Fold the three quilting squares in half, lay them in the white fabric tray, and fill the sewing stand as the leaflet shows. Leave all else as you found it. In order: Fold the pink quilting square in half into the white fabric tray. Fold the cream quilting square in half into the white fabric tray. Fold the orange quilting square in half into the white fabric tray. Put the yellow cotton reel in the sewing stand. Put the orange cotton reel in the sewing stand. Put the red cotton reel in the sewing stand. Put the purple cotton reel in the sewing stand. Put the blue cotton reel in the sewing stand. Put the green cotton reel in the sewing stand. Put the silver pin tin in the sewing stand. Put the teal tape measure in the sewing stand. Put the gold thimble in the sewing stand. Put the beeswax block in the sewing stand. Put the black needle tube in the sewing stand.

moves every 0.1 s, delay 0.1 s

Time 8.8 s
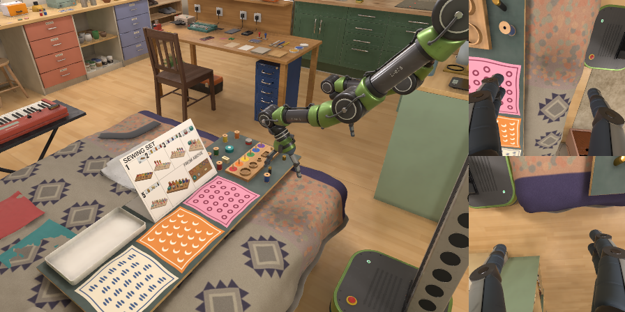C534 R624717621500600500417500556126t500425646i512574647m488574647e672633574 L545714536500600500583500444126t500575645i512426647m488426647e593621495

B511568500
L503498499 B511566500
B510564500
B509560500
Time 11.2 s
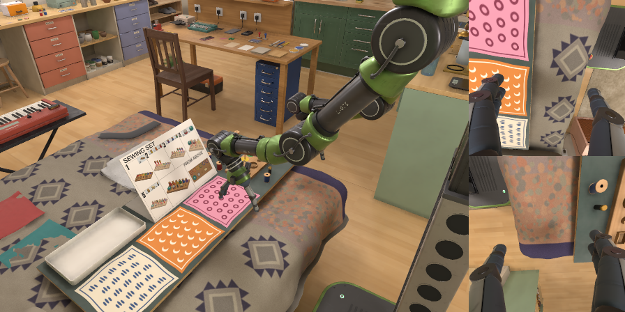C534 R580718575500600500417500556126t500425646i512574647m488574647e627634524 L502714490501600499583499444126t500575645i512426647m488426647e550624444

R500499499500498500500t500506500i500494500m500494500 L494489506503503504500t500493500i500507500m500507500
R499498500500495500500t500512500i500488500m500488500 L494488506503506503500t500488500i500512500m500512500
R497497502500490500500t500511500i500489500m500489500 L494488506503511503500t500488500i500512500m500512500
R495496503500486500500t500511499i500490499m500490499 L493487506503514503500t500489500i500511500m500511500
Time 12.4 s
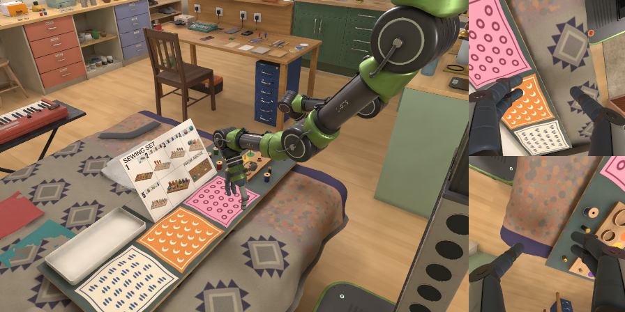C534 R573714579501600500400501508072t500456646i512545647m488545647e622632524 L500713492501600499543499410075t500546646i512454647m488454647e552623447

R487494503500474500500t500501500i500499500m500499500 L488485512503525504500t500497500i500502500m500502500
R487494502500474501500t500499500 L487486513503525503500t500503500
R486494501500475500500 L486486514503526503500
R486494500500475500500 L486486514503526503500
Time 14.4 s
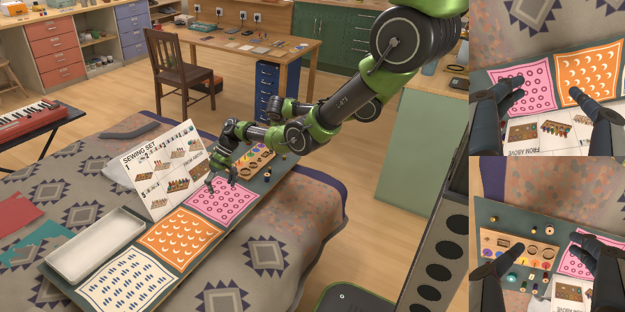C534 R544711577500600500478500402070t500456646i512543647m488543647e618632518 L485711508501600499417500445070t500544646i512457647m488457647e554622452

R479500490500475500500 L488486516503525503500
R478500489500475501500 L488486515503525503500
R478500488500475501500 L489487515503525503500
R478499488500475501500 L490487515503525503500
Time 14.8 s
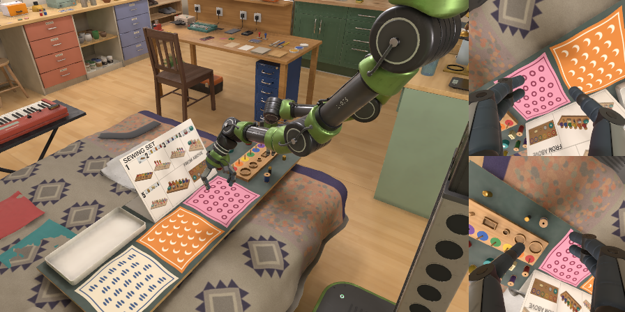C534 R536711574501600500506500400070t500456646i512543647m488543647e616632517 L483711511501600499404500470070t500544646i512457647m488457647e554622452

R478499488500475500500 L491488514503525503500
R477499487501475500500 L492487514503525503500
R476499486501475501500 L493488513503525503500
R476499486500475501500 L494488513503525503500
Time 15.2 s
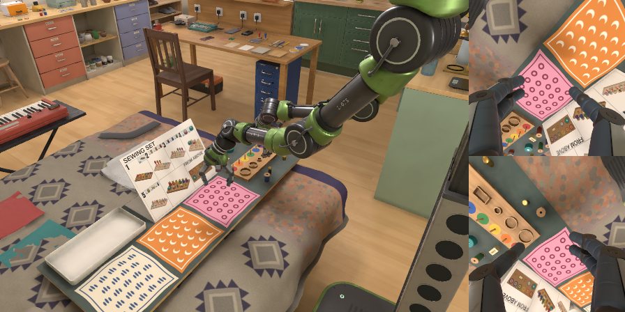C534 R528711571501600500534500406070t500456646i512543647m488543647e614631517 L481711515501600499400501499070t500544646i512457647m488457647e554623450

R476500485500475501500 L495489512503525502500
R474499484500475501500 L495488512503525502500
R472497484500475501500 L496488512502525502500
R471495484501475501500 L497488512503524503500
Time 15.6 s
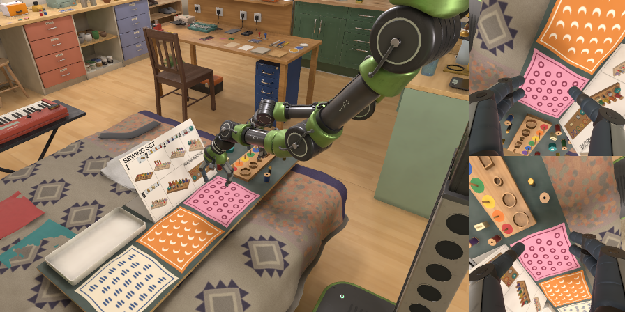C534 R519711566500600500559500420070t500456646i512543647m488543647e611629517 L481711518501600499404501527070t500544646i512457647m488457647e554624449

R474494485501477502500 L497488511503522503500
R476493487501480502500 L498488510503519503500
R480491490501485503500 L498488508503515503500
R483490493501489503500 L498487507502512502500
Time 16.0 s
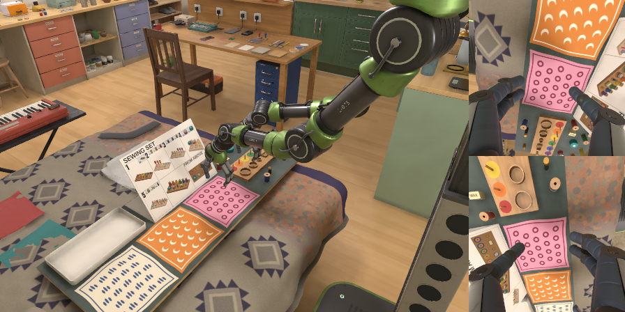C534 R511711561501600500578500437070t500456646i512543647m488543647e606627517 L481711520500600499413501550070t500544646i512457647m488457647e554624448

hold
R492490499
L496487506503501503500
hold
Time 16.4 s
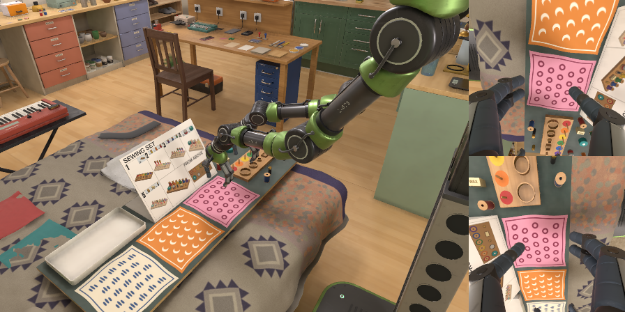C534 R509711560500600500582500443070t500456646i512543647m488543647e604626518 L482711520501600499417502556070t500544646i512457647m488457647e554624447

hold
hold
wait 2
R495488502 L496485505
L496485505503500502500
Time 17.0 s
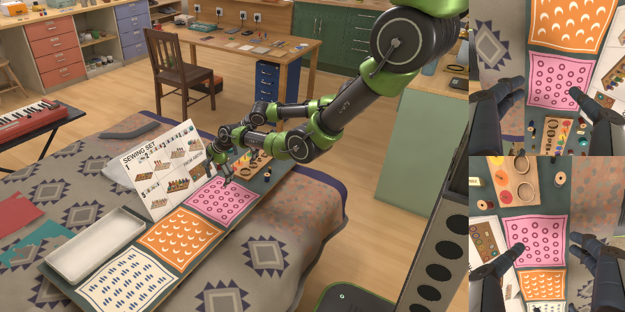C534 R509711560500600500582500443070t500456646i512543647m488543647e604626518 L482711520500600499418501557070t500544646i512457647m488457647e554625447

R495488501
hold
R495488501
hold
hold
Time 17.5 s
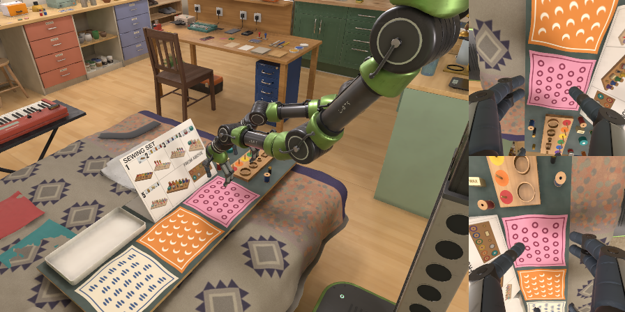C534 R509711559500600500582500443070t500456646i512543647m488543647e604626518 L482711520501600499418501557070t500544646i512457647m488457647e555625447

hold
R496489502501499502500
R496490502e475485512 L496488504e481484519
R497490501e477488511 L497488504502500502500e481487518
R497491501e478492510 L497490503e482491517
R498493500500500502500e479494510 L498491503e483493516
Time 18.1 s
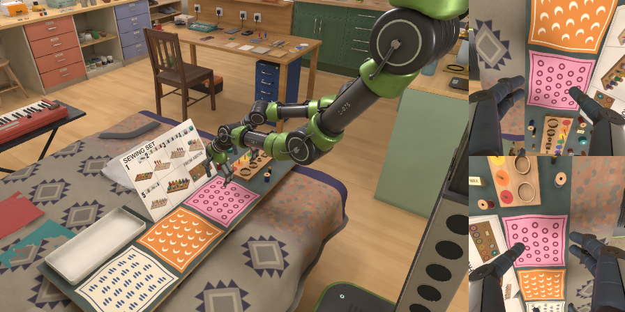C534 R509710560501600500583500444070t500456646i512543647m488543647e604626518 L482711520501600499418501557070t500544646i512457647m488457647e555626447

R499494500e479496510 L498492502e483496516
R500496500500501501500e480498510 L499493502501500501500e484498515
R501497500e481501509 L500495501e484500515
R501498499500500500500e481503509 L500496500e485503514
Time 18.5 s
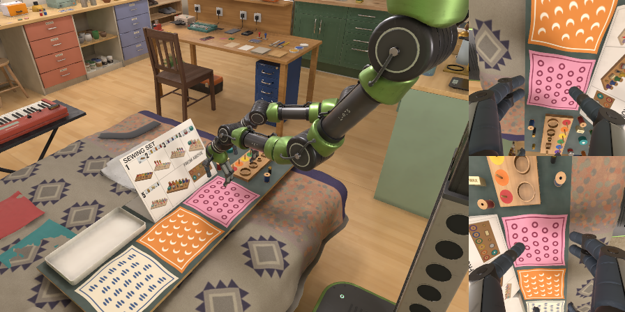C534 R509710560500600500582500443070t500456646i512543647m488543647e606630517 L482711521501600500418501557070t500544646i512457647m488457647e556630446

Re482506509 L501498499500500500500e485505513
R501498499e482508509 Le486507513
Re482510508 Le486509513
Re483511508 Le486511513
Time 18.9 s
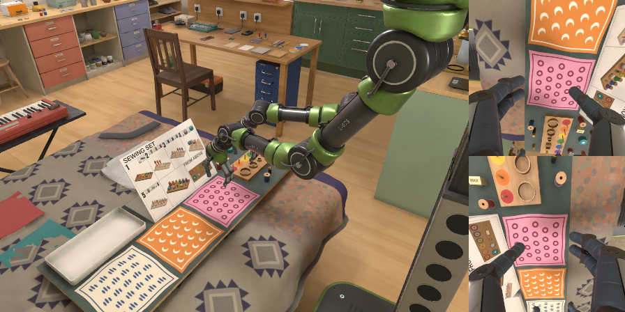C534 R508710560500600500582500443070t500456646i512543647m488543647e607637517 L482710521501600500418501557070t500544646i512457647m488457647e557636445

Re483512508 Le486512513
Re483514508 Le486513513
R501500499e482515508 Le486515513
Re482516508 Le486516513
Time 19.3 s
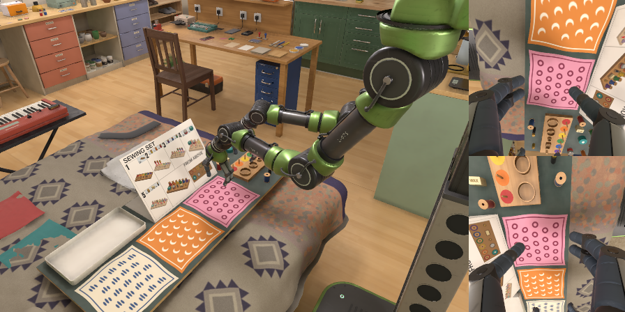C534 R509710560500600500582500443070t500456646i512543647m488543647e608645516 L482710521501600500418501557070t500544646i512457647m488457647e557644444

Re482516508 Le486516513
Re482516508 Le486516513
Re482516508 Le486516514
Re482516508 Le485516514
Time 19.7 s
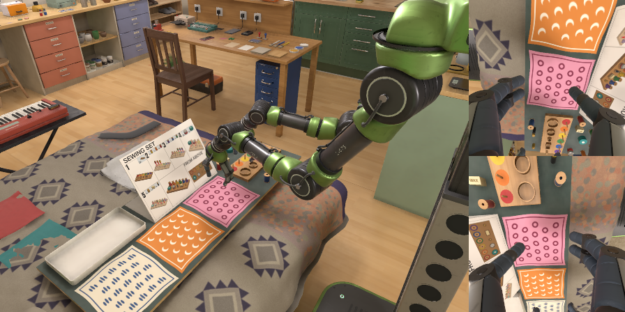C534 R508710560500600500582500443070t500456646i512543647m488543647e608654516 L482710521501600500418501557070t500544646i512457647m488457647e557654443

Re482516508 Le485516514
Re482516509 Le485516514
Re481516509 Le485516514
Re481516509 Le485516514
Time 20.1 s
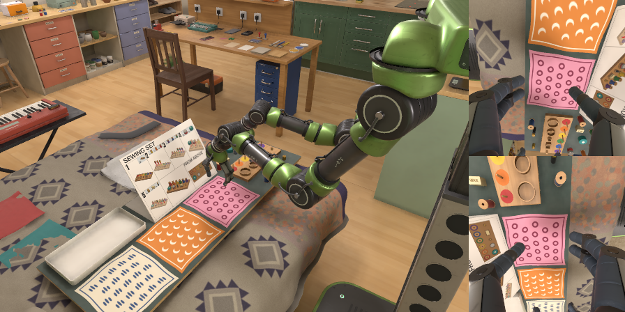C534 R508710560500600500582500443070t500456646i512543647m488543647e607663516 L482710521501600500418501557070t500544646i512457647m488457647e557662444

Re481516509 L501500500e485515514
Re481515509 Le485515514
Re481515509 Le485514514
Re481515509 L501501499e485514514
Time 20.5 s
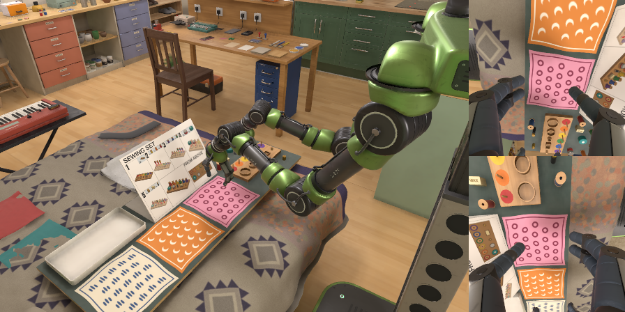C534 R508710560500600500582500443070t500456646i512543647m488543647e606671517 L482710521501600500418501557070t500544646i512457647m488457647e556671445

R501501499e481515509 Le485514514
Re481515509 Le485514514
Re481514509 Le485514514
Re481514509 Le485513514
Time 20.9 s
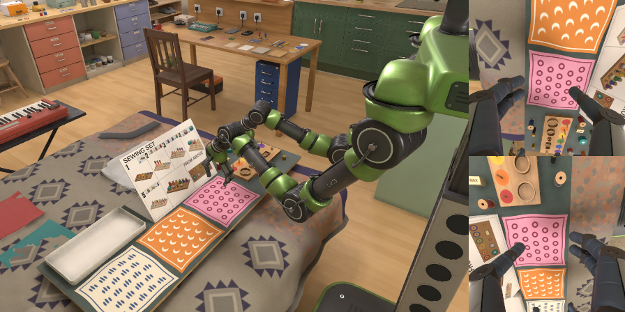C534 R508710560500600500582500443070t500456646i512543647m488543647e604679518 L481710521501600500418501557070t500544646i512457647m488457647e555679447

Re481513509 Le485513514
Re481513509 Le485513514
Re481513509 Le485513514
Re481513509 Le485513514
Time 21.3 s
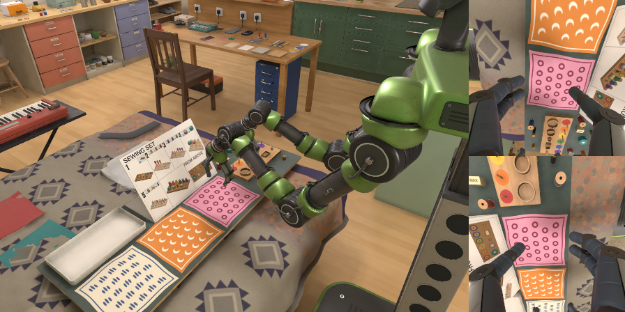C534 R508710560500600500582500443070t500456646i512543647m488543647e601686519 L481710521501600500418501557070t500544646i512457647m488457647e553686449

Re482512509 Le485512514
R502501499e483509508 Le486509513
Re484506508 Le487506512
Re485504507 Le488504511
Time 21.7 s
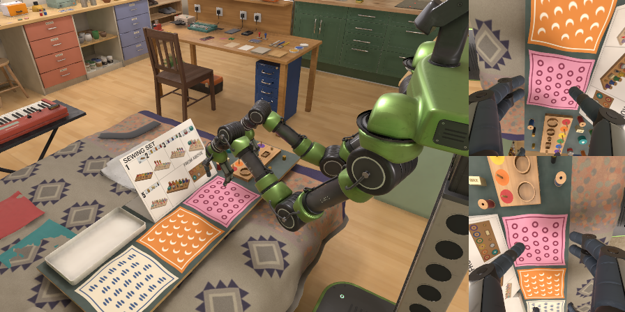C534 R508710560500600500582500443070t500456646i512543647m488543647e598693520 L481710521501600500418501557070t500544646i512457647m488457647e551692451

Re486503507 L501501499e488503510
Re486502507 Le489502510
hold
R501501499e488499506 Le490499508
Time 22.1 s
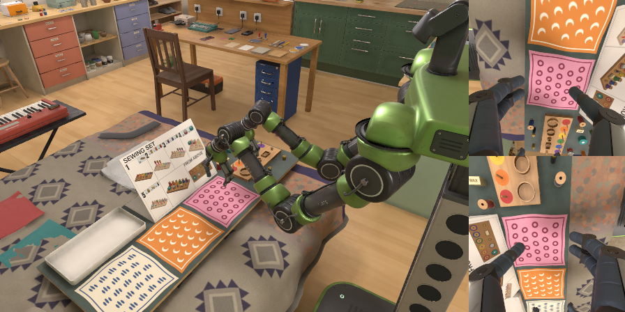C534 R509710560500600500582500443070t500456646i512543647m488543647e596697521 L481710521501600500418501557070t500544646i512457647m488457647e549696453

Re489498506
hold
hold
hold
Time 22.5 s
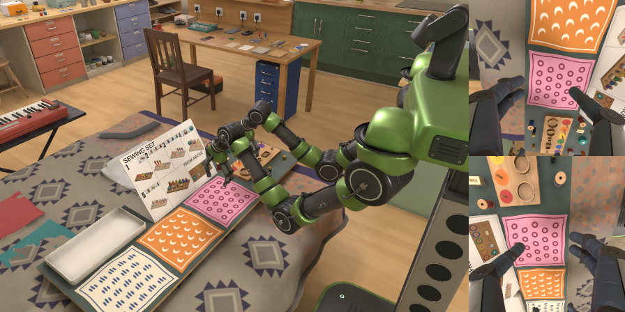C534 R508710560500600500582500443070t500456646i512543647m488543647e595699521 L481711521501600500418501557070t500544646i512457647m488457647e549698453

hold
R501502500 L502502499
R501506500e492499505 L502507499e493499505
R501514500e492506505 L502514500e493506506
R501523499e492514505 L501522500e493514505
R501530499e494519504 L501530500e493519504
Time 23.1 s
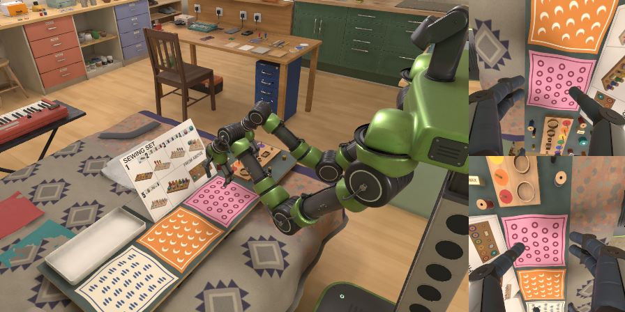C534 R509712560500600500582500443070t500456646i512543647m488543647e595700521 L482712521501600500418501557070t500544646i512457647m488457647e549700453

R501532499e494521504 L501532499e494521504
R501532499e494522504 L501532499e494522504
R501529499e493521505 L501529499e493521505
R501528499e492521505 L501528499e493521505
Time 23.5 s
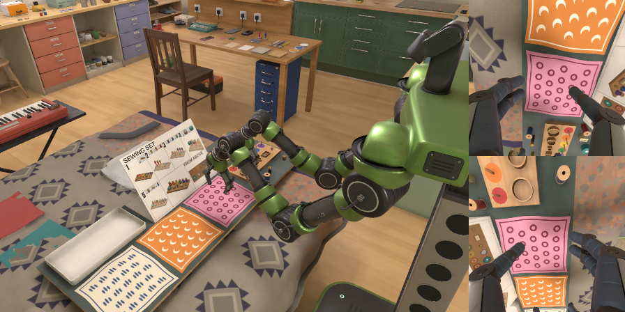C534 R508722560500600500582500443070t500456646i512543647m488543647e596709521 L482722521501600499418501557070t500544646i512457647m488457647e549708453

R501528499e492521505 L501528499e493521505
R501528499e492521505 L501528499e493521505
R501528499e493521505 L501528499e493521505
R501527499e493521505 L501527500e493520505
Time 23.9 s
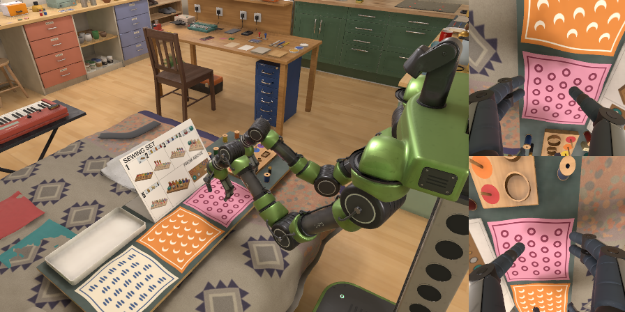C534 R508731560500600500582500443070t500456646i512543647m488543647e596718521 L482731521501600499418501557070t500544646i512457647m488457647e549718453

R501525500e492520505 L501525500e492520506
R501519500e491517505 L501519500e491517507
R501511500 L501511499
hold
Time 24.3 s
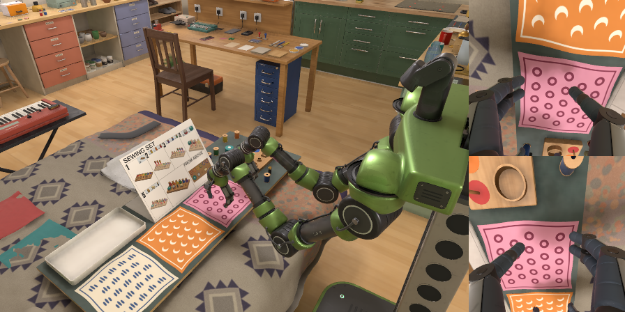C534 R508739560500600500582499443070t500456646i512543647m488543647e595727521 L482740521501600499418501557070t500544646i512457647m488457647e549726453

R501501499
hold
hold
hold
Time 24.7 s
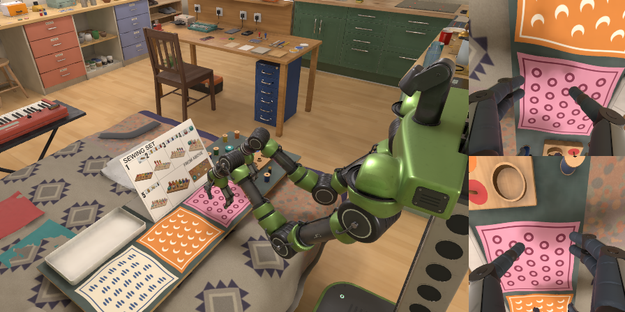C534 R508740560500600500582500443070t500456646i512543647m488543647e595728521 L482740521501600500418501557070t500544646i512457647m488457647e548728454

hold
R499503500 L499503500
R497506501 L497506502
R494510503 L493510503
R492513504500501500500 L490513505500501500500
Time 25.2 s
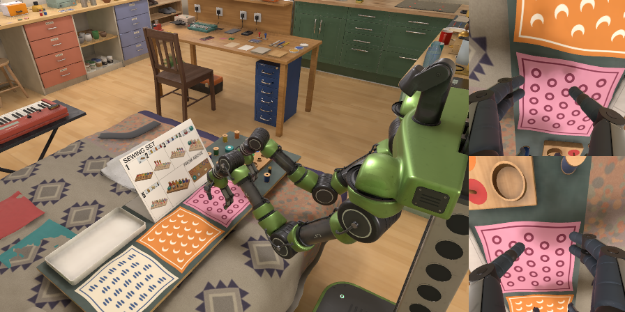C534 R508741560500600500582500443070t500456646i512543647m488543647e595728521 L481741521501600499418501557070t500544646i512457647m488457647e548728454

R489517506 L487518506
R486520507 L484520507499501499500
R485523507 L482523507
R484523507501501500500 L481522508
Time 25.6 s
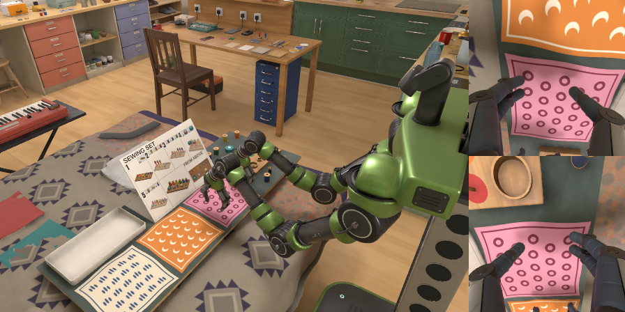C534 R504746562501600499582499443070t500456646i512543647m488543647e594727522 L477746523501600499418502557070t500544646i512457647m488457647e547727454

R485521507 L483521507500501500500
R487518506 L486518506500501500500
R491514505 L490514505
R494511503 L493510503
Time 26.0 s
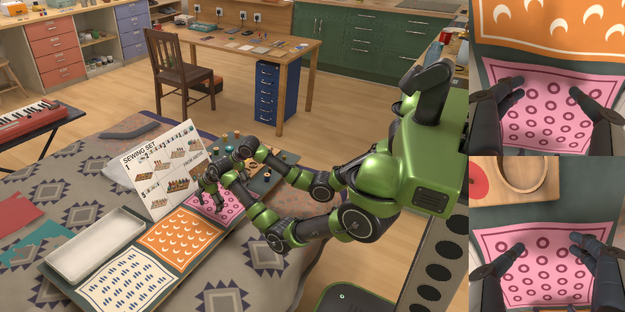C534 R499753564501600500581499442070t500456646i512543647m488543647e592725523 L471753526502600498419503558070t500544646i512457647m488457647e544724456

L496506502500500500500
R499503500
hold
hold
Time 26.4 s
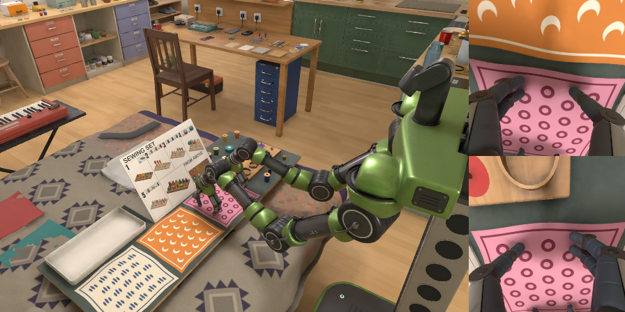C534 R497756565501600500581499442070t500456646i512543647m488543647e591725523 L469756527503600498419504558070t500544646i512457647m488457647e542723456

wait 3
R502501499 L502501498
hold
R502501499
L501501499
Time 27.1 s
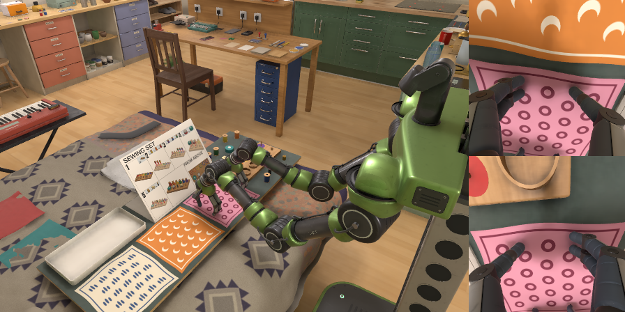C534 R497756565501600500581500442070t500456646i512543647m488543647e591725523 L469756527503600498419503558070t500544646i512457647m488457647e543723456

hold
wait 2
R501502499 L501501499
R501503500 L501502499
R501504500 L502503499
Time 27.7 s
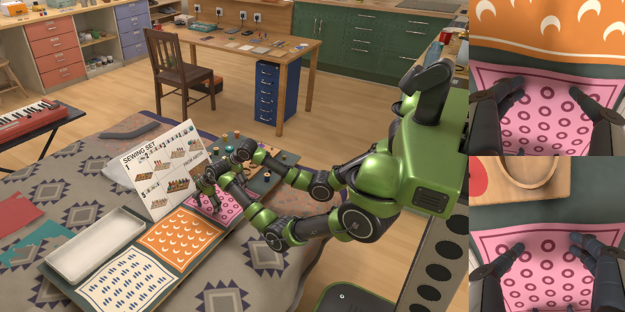C534 R497756565501600500581500442070t500456646i512543647m488543647e591725523 L469756527503600498419503558070t500544646i512457647m488457647e543723456

R501504500 L502503499
R501504499 L502504499
R501504499 L501505499
hold
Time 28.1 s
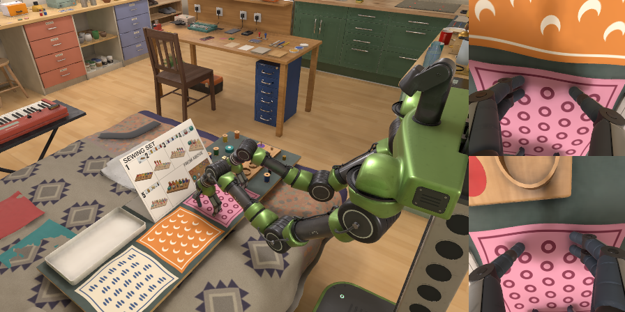C534 R497757565501600500581499442070t500456646i512543646m488543646e591725523 L469756527502600498419503558070t500544646i512457647m488457647e543723456

hold
hold
Rt500508500i500491500m500491500 L502504499t500492500i500508500m500508500
Rt500512500i500488500m500488500 L502503499t500488500i500512500m500512500
Rt500512500i500488500m500488500 Lt500488500i500512500m500512500
